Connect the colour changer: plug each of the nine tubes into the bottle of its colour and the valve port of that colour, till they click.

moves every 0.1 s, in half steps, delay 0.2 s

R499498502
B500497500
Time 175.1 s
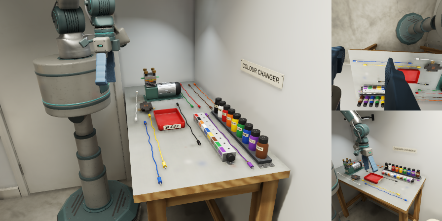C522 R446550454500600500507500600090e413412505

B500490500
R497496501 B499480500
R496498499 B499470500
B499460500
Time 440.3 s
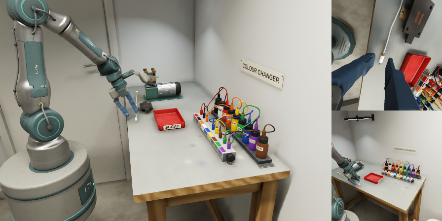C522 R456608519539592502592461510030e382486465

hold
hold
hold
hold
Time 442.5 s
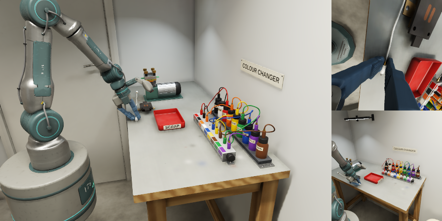C522 R460614520538593505592462510008e387487470

R537388435531512492500
R544400425531512490500
R546412419529512489500
R542418413527512491500
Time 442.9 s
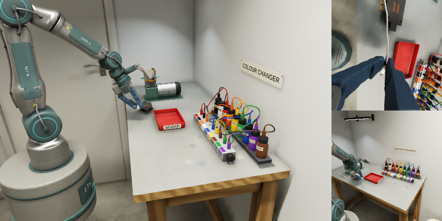C522 R465595510542589517591458497008e374485457

R540422406526512492500
R538422401524510492500
R535424398524510492500
R534424395522510491500
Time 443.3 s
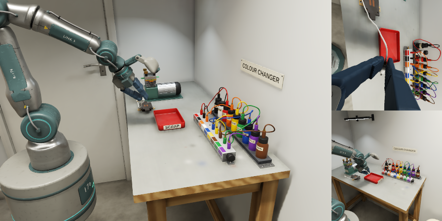C522 R474578492549582531587455481008e360486452

R534426395522510493500
R533424393521510495500
R531426392521510495500
R531428392521510495500
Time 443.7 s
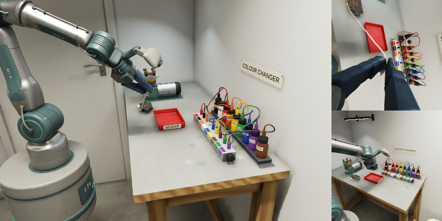C522 R482561467556572542583455466008e357487460

R531428392521510495500
R531430392521508495500
R535432391519508494500
R541436394519508494500
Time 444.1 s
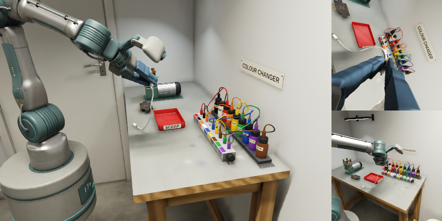C522 R487548447561564547579457455008e365486461

R554446403521508495500
R570464423521508495500
R584500469519508494500
R586534516519510494500
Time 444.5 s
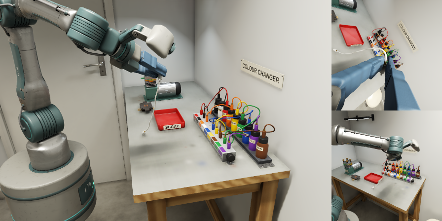C522 R499535424567553553574462444008e383486449

R579560558522510493500
R568574582522510493500
R559580596524510494500
R551580599525510494500
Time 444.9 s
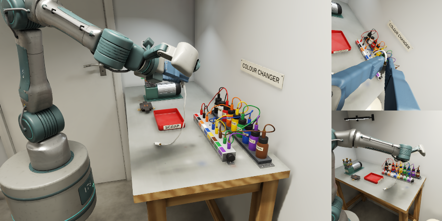C522 R514543429572543555569467436008e391487444

R547582600525510494500
R547584598525510494500
R547586598528510493500
R546588596530512494500
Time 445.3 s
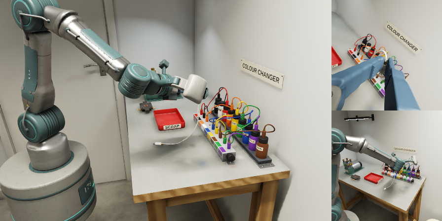C522 R526559448578529556562475426008e400489444

R545590593532512493500
R544590590532512493500
R543594581526510492500
R537592569519508494500
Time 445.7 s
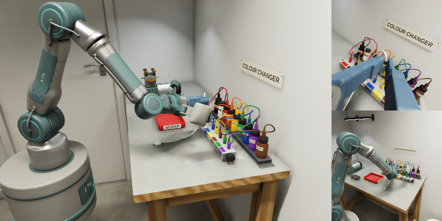C522 R536577466584513553555489417008e418496445

R525574547
R513550528
R504522512
R499508504
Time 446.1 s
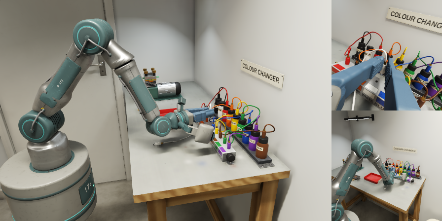C522 R544594478587504550550497413008e438509450

hold
hold
hold
hold
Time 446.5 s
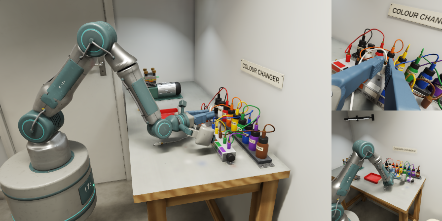C522 R544596479586504550550497414008e441511451

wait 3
R499506502
R499516504
R499518504
R497512501
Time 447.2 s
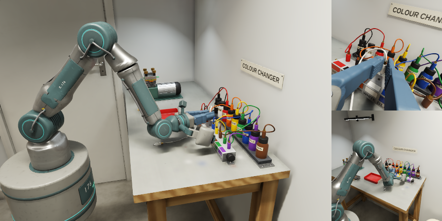C522 R544597479586505550551497414008e441511451

R498508499
R498510499
R498510499
R498512499
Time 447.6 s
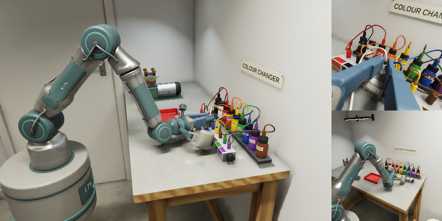C522 R544600479586505550551497414008e444513451

R498516499
R498520499
hold
hold
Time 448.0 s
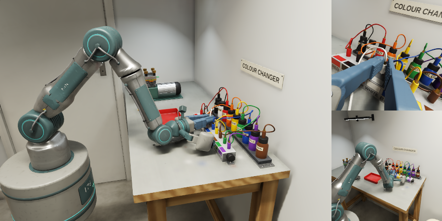C522 R544601479586503550551497414008e445515451

hold
R498524499
R498530499
R500536500
R500540500
